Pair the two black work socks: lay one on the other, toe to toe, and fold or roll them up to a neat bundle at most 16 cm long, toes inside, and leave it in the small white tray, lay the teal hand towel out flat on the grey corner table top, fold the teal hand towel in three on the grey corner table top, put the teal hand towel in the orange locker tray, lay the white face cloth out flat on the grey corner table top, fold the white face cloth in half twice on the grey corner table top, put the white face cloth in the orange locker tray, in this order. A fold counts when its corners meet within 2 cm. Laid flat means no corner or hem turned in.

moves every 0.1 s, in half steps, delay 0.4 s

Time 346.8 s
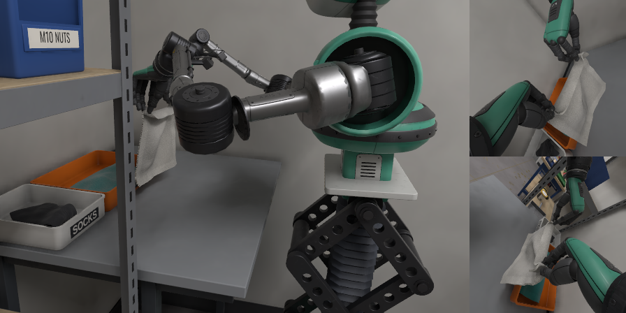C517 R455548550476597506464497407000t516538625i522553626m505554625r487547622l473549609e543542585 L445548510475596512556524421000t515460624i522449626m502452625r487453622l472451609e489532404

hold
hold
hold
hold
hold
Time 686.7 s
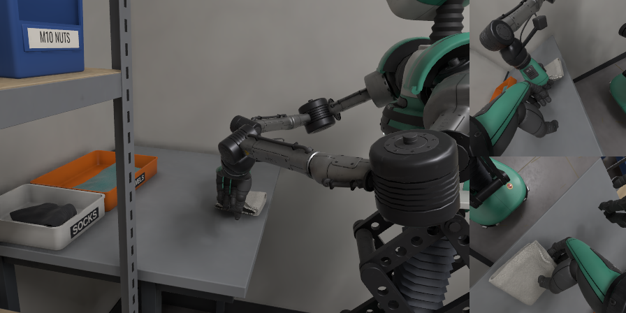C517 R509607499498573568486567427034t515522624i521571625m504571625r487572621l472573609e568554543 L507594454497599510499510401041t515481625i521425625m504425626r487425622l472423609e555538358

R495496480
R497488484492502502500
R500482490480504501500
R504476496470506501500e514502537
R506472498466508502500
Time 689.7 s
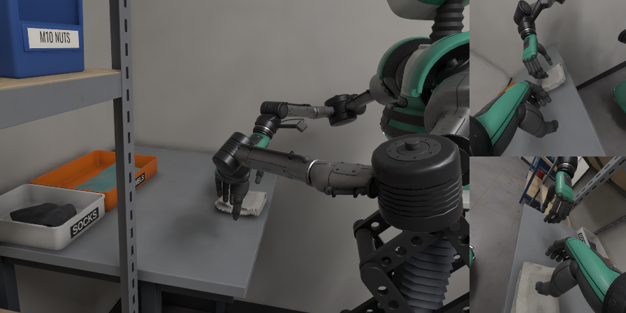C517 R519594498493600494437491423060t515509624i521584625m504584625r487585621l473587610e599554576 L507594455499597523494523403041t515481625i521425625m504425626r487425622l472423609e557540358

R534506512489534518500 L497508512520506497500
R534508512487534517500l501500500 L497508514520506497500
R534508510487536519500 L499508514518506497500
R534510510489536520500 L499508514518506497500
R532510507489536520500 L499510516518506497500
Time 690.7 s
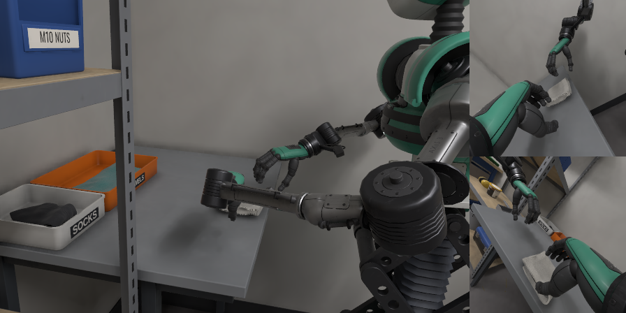C517 R533596503457589487415455474060t515509624i521584625m504584625r487585621l473587609e634562576 L506598462508586551487551415041t515481625i521425625m504425626r487425622l472423609e557550364

R532524495501534524500 L506526554518504497500
R532524495503534524500e563514403 L504524554518504497500
R532524493503534524500e540510422 L504526554518504497500
R526518493501530522500e520510447 L504522548516504497500
R514510497499518514500e507508470 L503514530510502498500
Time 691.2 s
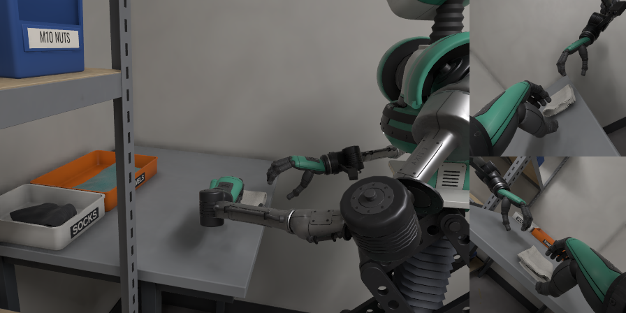C517 R540600504437578501422437499060t515509624i521584625m504584625r487585621l473587609e657572556 L507603475513576564486565425041t515481625i521425625m504425626r487425622l472423609e555559374

R504502498
hold
hold
L518504501504500498500
L536510504508500498500
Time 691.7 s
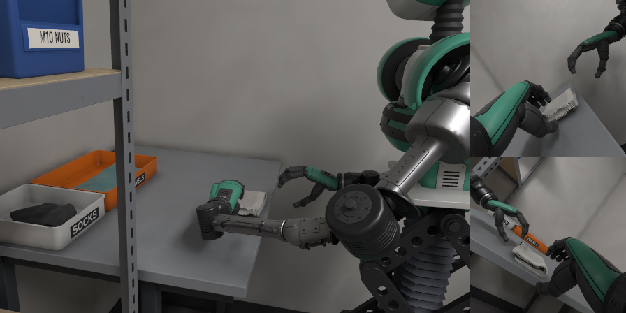C517 R546604504427567517435426515060t515509624i521584625m504584625r487585621l473587609e666575538 L508607486517567573485574435041t515481625i521425625m504425626r487425622l472423609e554568387

L546512506510500498500
L544510508508500498500e532522497
L532508511e524518503
L519504517
L509500520
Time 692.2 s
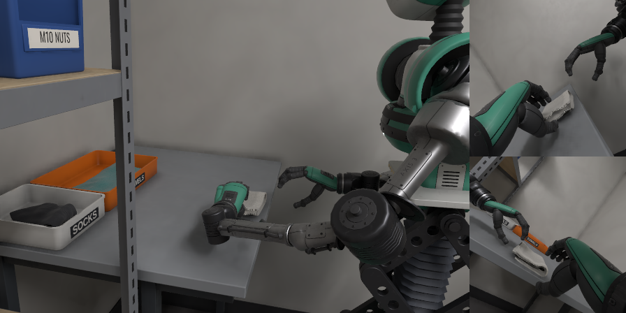C517 R546604504428567517435426515060t515509624i521584625m504584625r487585621l473587609e666575538 L512608487517564575486577438041t515481625i521425625m504425626r487425622l472423609e556569386

L507500520
L503494516
L501488512
L501486512
L501488512
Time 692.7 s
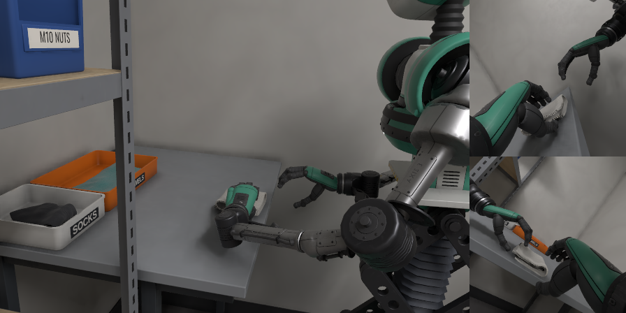C517 R546604504428567517435426515060t515509624i521584625m504584625r487585621l473587609e666575538 L519610491518562577486579440041t515481625i521425625m504425626r487425622l472423609e561573387

L499490514
L499492516
L499496518
L499498516
L500500510
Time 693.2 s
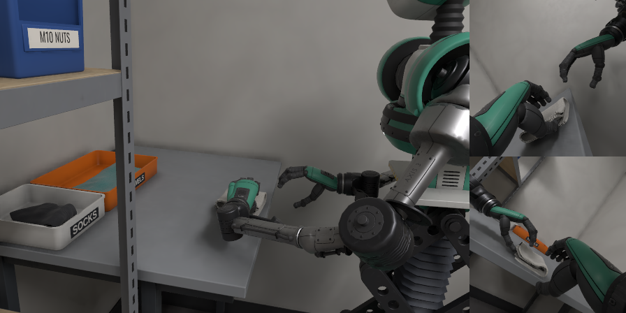C517 R546604504428567517435426515060t515509624i521584625m504584625r487585621l473587609e666575538 L519607494518562577486579440041t515481625i521425625m504425626r487425622l472423609e561573388

hold
hold
hold
L502498504486500503500
L504498510470500507500
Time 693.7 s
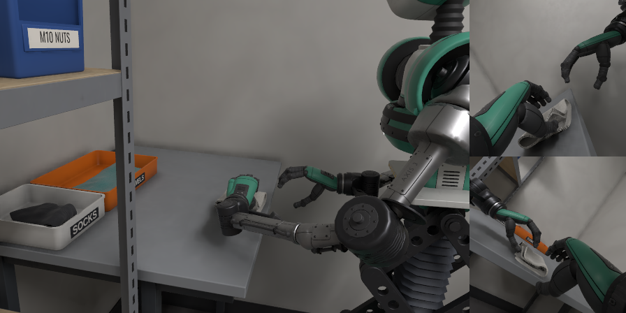C517 R546604504428567517435426515060t515509624i521584625m504584625r487585621l473587609e666575538 L519606498518562576486579440041t515481625i521425625m504425626r487425622l472423609e560573390

L503498512462500508500e461458478
L504500510462500508500e457454482
L504500510461500510500
L504500510464500508500
L502498506478500505500
hold
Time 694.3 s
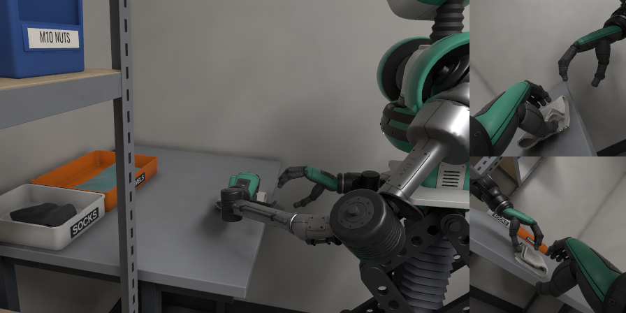C517 R546604504428567517435426515060t515509624i521584625m504584625r487585621l473587609e666575538 L519607499515577563483564425041t515481625i521425625m504425626r487425622l472423609e553566387

hold
L500498500500500500500
hold
hold
L502500500
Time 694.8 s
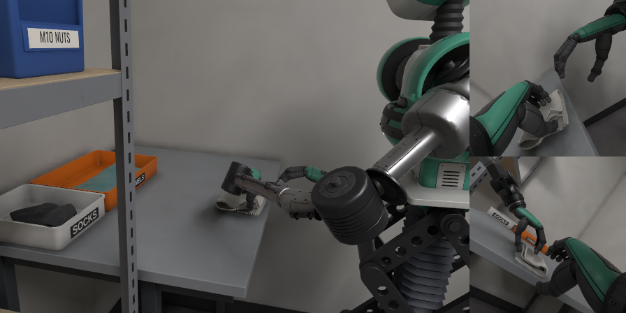C517 R546604504428567517435426515060t515509624i521584625m504584625r487585621l473587609e666575538 L520608500511588546480547414041t515481625i521425625m504425626r487425622l472423609e548560386

Lt500496500i500502500m500504500r500503500l500503500
L500502498t500494500i500505500m500506500r500505500l500505500
L498502496t500494500m500506500r500505500l500505500
L498502494t500495500i500505500m500506500r500505500l500505500
L498502494t500495500i500505500m500506500r500505500l500505500
L500502496t500495500i500505500m500506500r500505500l500505500
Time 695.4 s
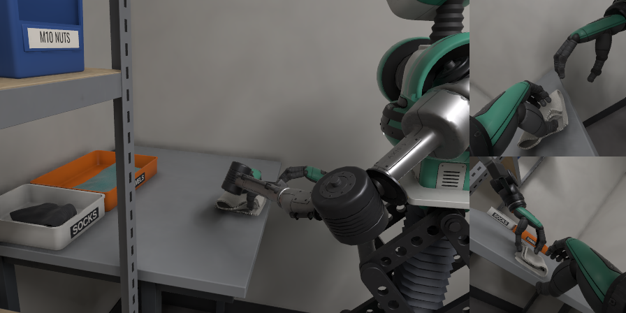C517 R546604504428567517435426515060t515509624i521584625m504584625r487585621l473587609e666575538 L520608500511588546480547414034t515478625i521428625m504429626r487428622l472426609e548560386

L500502496t500495500i500505500m500506500r500505500l500505500
L500502496t500495500i500505500m500506500r500505500l500505500
L498502496t500495499i500505500m500506499r500505500l500505500
L498502496t500495499i500505500m500506499r500505500l500505500
L498502494t500495500i500505500m500506500r500505500l500505500
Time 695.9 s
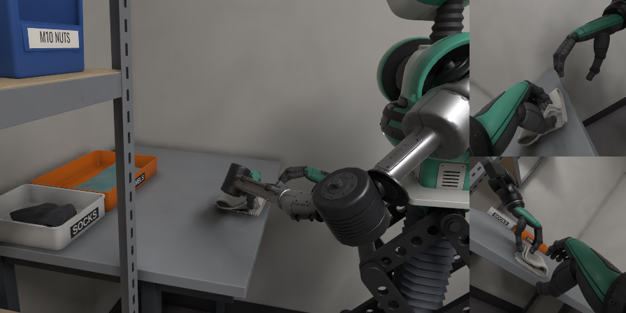C517 R546604504428567517435426515060t515509624i521584625m504584625r487585621l473587609e666575538 L520608498511588546480547414018t515470625i521436625m504438626r487436622l472434609e548560386

L498502494i500505500m500505500r500505500l500505500
L498502496t500496500i500506500m500506500r500505500l500505500
L498502496t500494499i500507499m500506499r500505500l500505500
L500502496t500492499i500508499m501506499r500506500l500505500
L500500496t500496499i500508499r500506500l500505500
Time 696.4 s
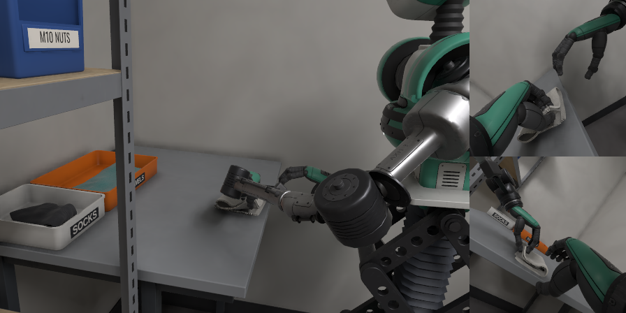C517 R546604504428567517435426515060t515509624i521584625m504584625r487585621l473587609e666575538 L519609497511588546480547414005t515465625i521442626m504447626r487444622l472442609e549561385

Lt500494498i499507498m501503498l500504500
Lt500487497i499507498m500505498
Lt501481495i498509497m500506497
Lt502477493i498511496m501508497
Lm501508496
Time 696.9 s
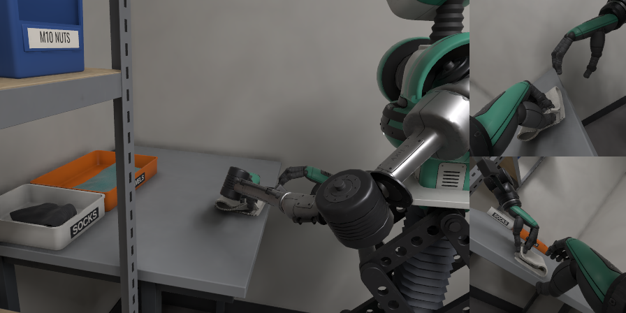C517 R546604504428567517435426515060t515509624i521584625m504584625r487585621l473587609e666575538 L519609496511588546480547414003t515467626i522447626m504450627r487452622l472450609e549561385

Li499512496
hold
hold
L502488510494500502500
L503476520490500504500
L503466526488500503500
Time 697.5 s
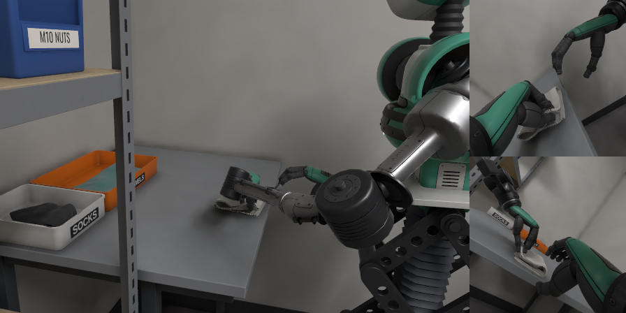C517 R546604504428567517435426515060t515509624i521584625m504584625r487585621l473587609e666575538 L519609496511588546480547414002t515466626i520447626m503450627r487453622l472451609e549561385

L505468526488500501500e469468515
L505470528486500503500
L505474530484498503500
L506476534484500503500t502477492
L506478536482500503500
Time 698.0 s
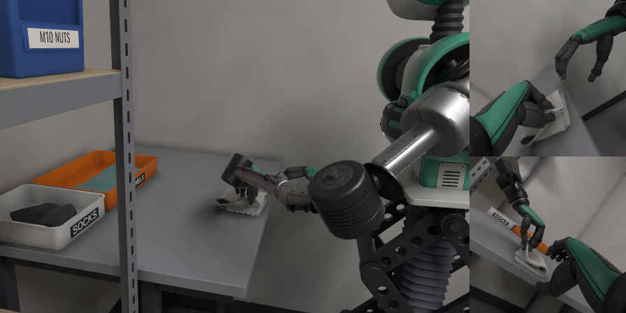C517 R546604504428567517435426515060t515509624i521584625m504584625r487585621l473587609e666575538 L520604500509592539479540411002t515466626i521448626m503450627r487453622l472451609e544556387

L506480536482500505500
L504480534484500505500
L503488522490500504500
L502494508
hold
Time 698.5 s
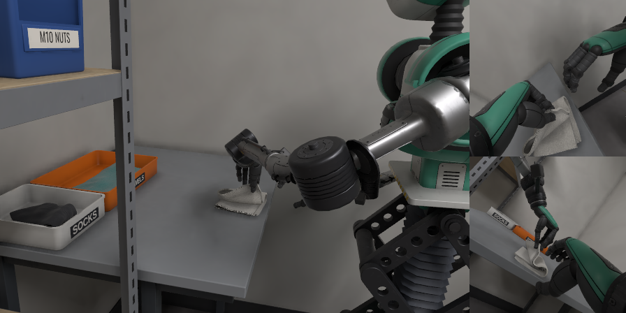C517 R546604504428567517435426515060t515509624i521584625m504584625r487585621l473587609e666575538 L521599508506597525478526406002t515466626i520448626m503450627r487453622l472451609e537548395

hold
hold
hold
hold
L503484514492500502500
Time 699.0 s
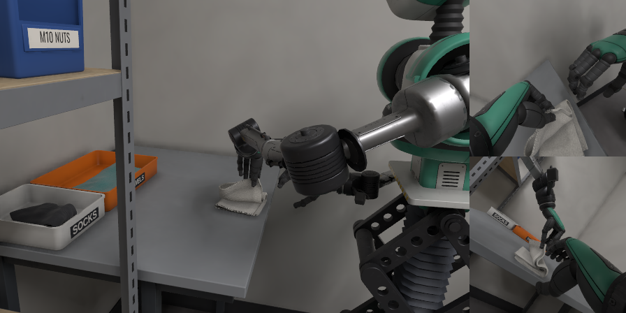C517 R546604503428567517435426515060t515509624i521584625m504584625r487585621l473587609e666575538 L521597511504598520478521405002t515466626i520448626m503450627r487453622l472451609e535546399

L505468526486500503500
L506460536484500503500
L508466536484498503500
L510478539484500503500e486466553
L508492536488500503500
L503508516496500502500
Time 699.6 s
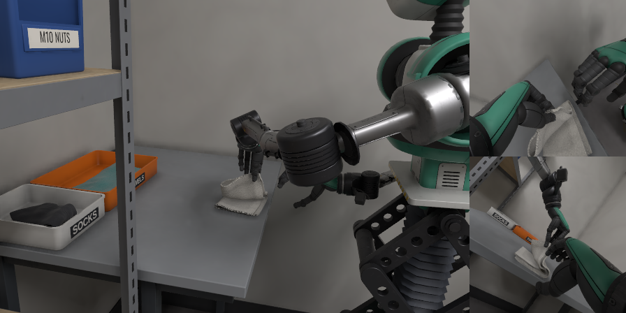C517 R546604503428567517435426515060t515509624i521584625m504584625r487585621l473587609e666575538 L522593514503599515477515404002t515466626i520448626m503451627r487453622l472451609e533544402

L500518490504500498500
L495524468512500499500
L492522460516500497500
L492522458516500497500
L492524462516500497500
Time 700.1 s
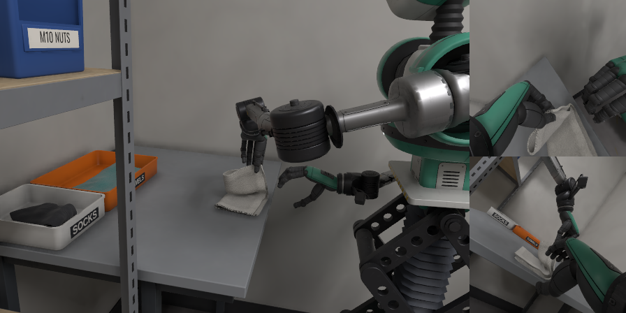C517 R546604504428567517435426515060t515509624i521584625m504584625r487585621l473587609e666575538 L524592520502600506477506403002t515466626i520449626m503451627r487453622l472451609e531539412

L494526466516500497500
L493528468516500495500
L493530468516500495500
R500500500 L493528470516500497500
L495518480510500498500
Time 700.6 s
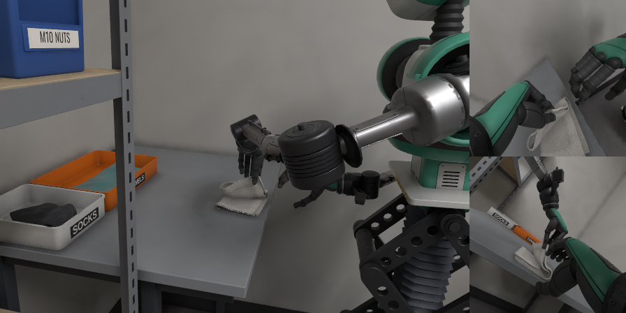C517 R546604504428567517435426515060t515509624i521584625m504584625r487585621l473587609e666575538 L522597512504598519478519404002t515466626i520448626m503451627r487453622l472451609e534545401

hold
hold
hold
hold
L498508490508500498500
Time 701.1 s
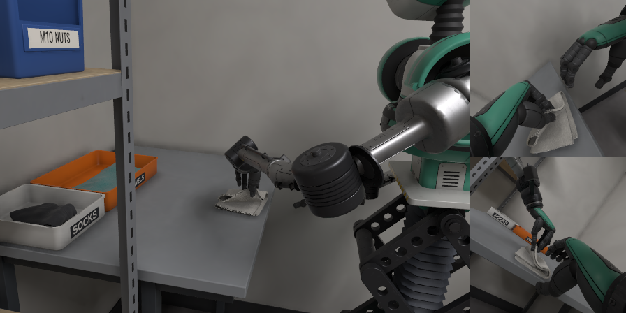C517 R546604503428567517435426515060t515509624i521584625m504584625r487585621l473587609e666575538 L520603505507595530479531407002t515466626i520448626m503450627r487453622l472451609e540552392

L497518480514500497500
L495524472518500495500
L493522474520500495500
L493524474520500495500
L495522476518500497500
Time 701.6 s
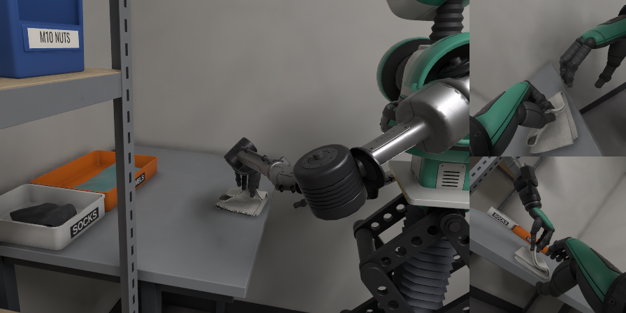C517 R546604504428567517435426515060t515509624i521584625m504584625r487585621l473587609e666575538 L520604505507594533479534408002t515466626i520448626m503450627r487453622l472451609e540553391

L497514484512500499500
hold
hold
hold
hold
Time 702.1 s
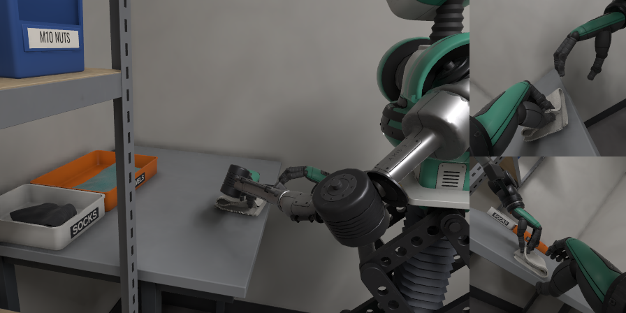C517 R546604504428567517435426515060t515509624i521584625m504584625r487585621l473587609e666575538 L519609499511587548480549415002t514466626i520448626m503450627r487453622l472451609e548561386

hold
Lt502480494i500508497m501505497r500498500l500498500
Lt501492497i501496501m500495499r500490501l499492501
Lt501505498i500487500m500485498r500485500l499481501
Lt500510498i500483500m500483498r500483501l500480500
Lt500512499i500485498m501486499r501490499
Lt500507500i500492499m501494500r500492499
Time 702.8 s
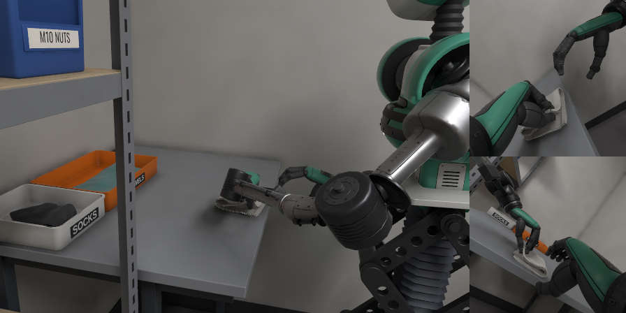C517 R546604504428567517435426515060t515509624i521584625m504584625r487585621l473587609e666575538 L519609499511587549480550416003t515466626i521448626m504448627r487449622l472448610e549562386

Li500498499
hold
Lt500499500i500501500
L500498498
hold
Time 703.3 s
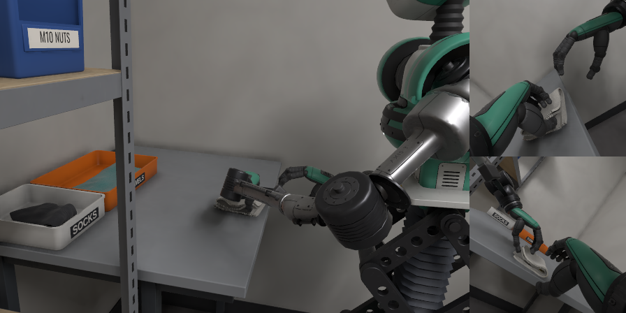C517 R546604504428567517435426515060t515509624i521584625m504584625r487585621l473587609e666575538 L519609499511587549480550416031t515476624i521430625m504430625r488432621l472428610e549562386

hold
L500498500
L500498498
hold
L500498498
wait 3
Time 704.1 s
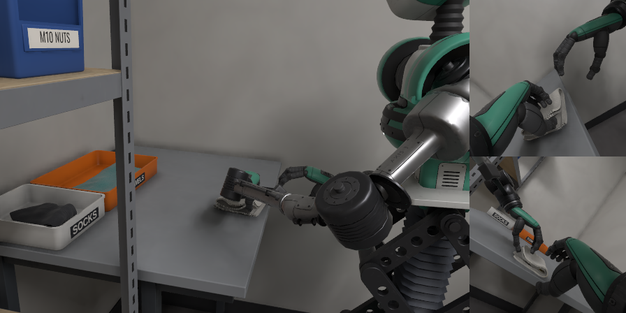C517 R546604504428567517435426515060t515509624i521584625m504584625r487585621l473587609e666575538 L519609498511587549480550416029t515475624i521431625m504431625r487430621l472428610e549562386

L496498490t500505500i500495500m500495500r500495500l500495500e496492494
L495498480
L493498474i500496500
L495498474
L493496472502500498500
L489496467504500498500
L482492461508498498500
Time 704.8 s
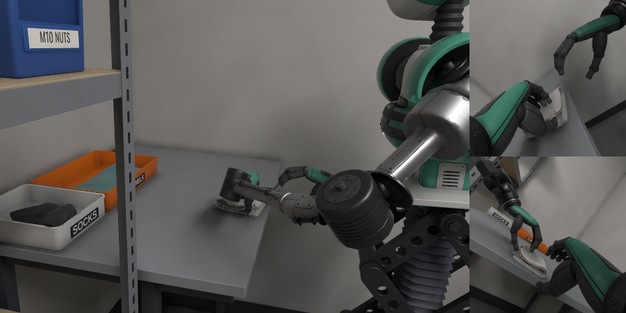C517 R546604504428567517435426515060t515509624i521584625m504584625r487585621l473587609e666575538 L518608496511587549480550416038t515480624i521427625m504426625r487426621l472424610e549561383

L478490457510496498500
L476488455512496497500
L478488457510496496500
L485492473506498498500
L494498490
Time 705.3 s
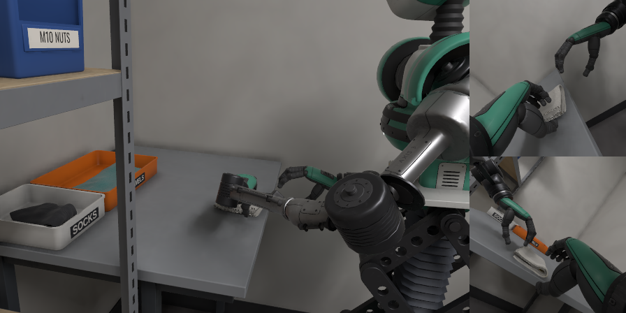C517 R546604504428567517435426515060t515509624i521584625m504584625r487585621l473587609e666575538 L516607488511585551481553417039t515480624i521426625m504426625r487425621l472423610e552561379

hold
hold
L500498500
L500496504498500500500t500497500i500502500m500502500r500503500l500501500
L497486520486502503500t500495500i500505500m500504500r500505500l500503500e474478507
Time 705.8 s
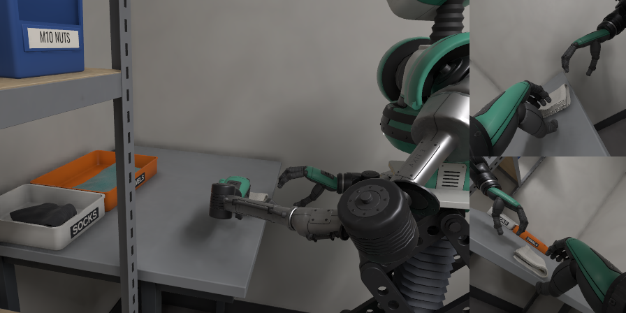C517 R546604504428567517435426515060t515509624i521584625m504584625r487585621l473587609e666575538 L511605480511581558484559420039t515480624i521426625m504426625r487425621l472423610e555561376

L492478540472504507500t500495500m500504500r500505500e453462520
L490474552464504508500t500496500i500505500m500504500r500504500l500503500e442454533
L491478556464504506500t500497500i500502500m500501500l500504500e444454545
L493486560464502508500t501486496i500507498m500504499
L493494564462500508500t500498500i500502500m500501500
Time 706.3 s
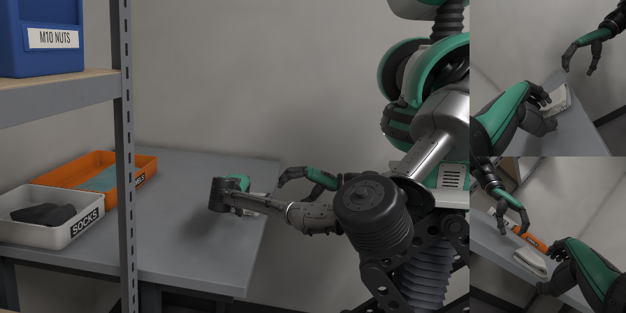C517 R546604503428567517435426515060t515509624i521584625m504584625r487585621l473587609e666575538 L511603484510586549482550416031t515476624i521430625m504429625r487430621l472426610e550557378

L495502568461500510500t501491498i500506499m500503500
L495504568464500508500t499507502i500497501m500500501
L497510560468500509500
L498518548476498507500
L501526528486500505500
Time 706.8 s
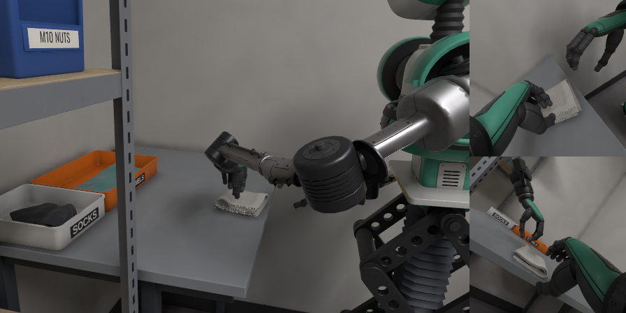C517 R546604504428567517435426515060t515509624i521584625m504584625r487585621l473587609e666574538 L509601498505598518478519404018t516468623i521436625m504433625r487432621l472430610e537547394

L502532510
L500534500
L500534500
L500522500
hold
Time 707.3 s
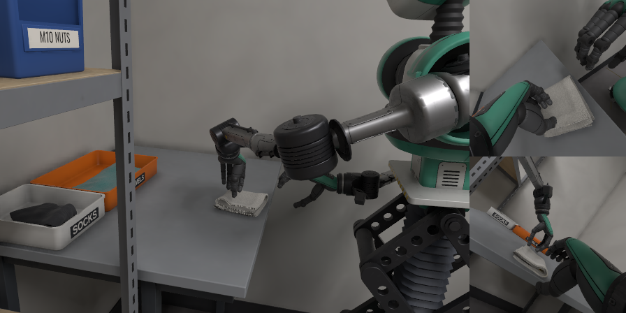C517 R546604504428567517435426515060t515509624i521584625m504584625r487585621l473587609e666574538 L508606508500600500477500403025t515473624i521433625m504433625r487432621l472430610e533544409

hold
hold
L512500497m499500500e496494490
L526500493
L534500492
L534500494t501500500m500499500
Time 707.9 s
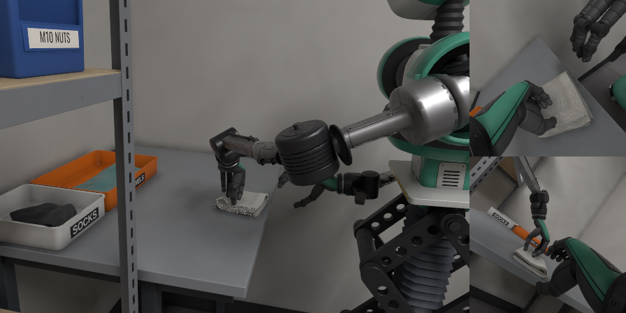C517 R546604504428567517435426515060t515509624i521584625m504584625r487585621l473587609e666574538 L508611508500600500477500403026t515474624i521433625m504433625r487432621l472430610e534546410

L532502493i500499500
L530502493
L520500495
hold
L502500500
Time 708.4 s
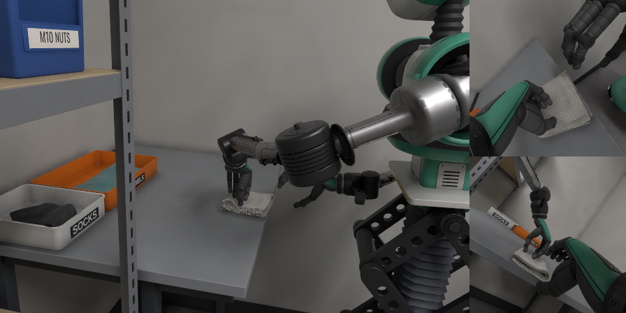C517 R546604504428567517435426515060t515509624i521584625m504584625r487585621l473587609e666575538 L515611506499600500477500403026t515474624i521433625m504433625r487432621l472430610e534546405

Lm501500500
R502500500t500498500i500503500m500503500r500502500l500502500 L502500500
R508502494500498502500t500492500i500508500m500508500r500508500l500506499 L512498499
R517504489502496504500 L522494495
R515504489502496504500l500503499 L518480495
R508504490502498504500l500501500 L504462490502498500500t500501500
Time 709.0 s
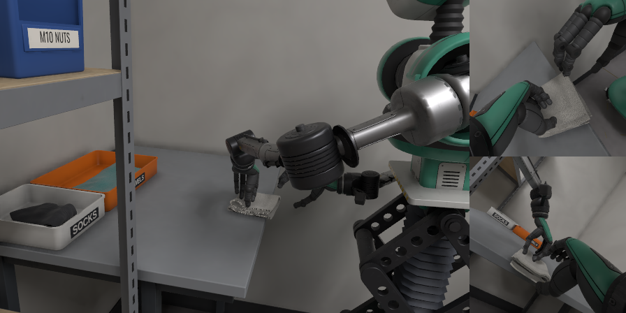C517 R546604504428567517435426515060t515509624i521584625m504584625r487585621l473587609e666575538 L518611505500600500477500403026t515473624i521432625m504433625r487432621l472430610e534546404

R501506486500500504500l500501500 L487454469512500497500i500501500e502484452
R495508482500498504500 L477456439522500495500m499500500
R493508480502498504500 L468464416530500493500t500499500
R491508480502498504500 L464472408534500492500t500499500
R491508482502498506500 L462486406539500490500
